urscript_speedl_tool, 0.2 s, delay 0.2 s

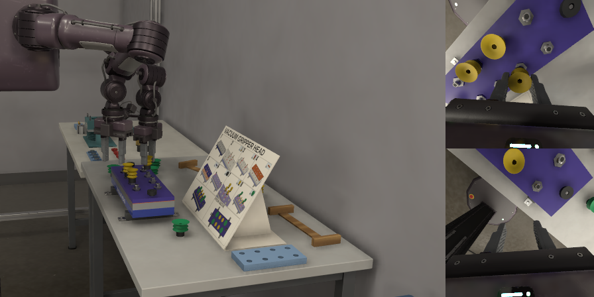R -314 448 1680, 0 100 0, 91 0 -41, 47. L -232 495 1861, 0 100 0, 42 0 91, 36. Base. Camera 640, 1 23 97, 100 -4 0

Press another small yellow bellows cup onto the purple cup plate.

speedl(in_tool([0.001, -0.001, 0.000, 0.00, 0.00, 0.00]), a=5) # right
rq_move(146) # right
speedl(in_tool([-0.001, 0.000, 0.004, 0.00, 0.00, 0.00]), a=5) # left
rq_move(196) # left
set_base([0.000, 0.000, 0.00])
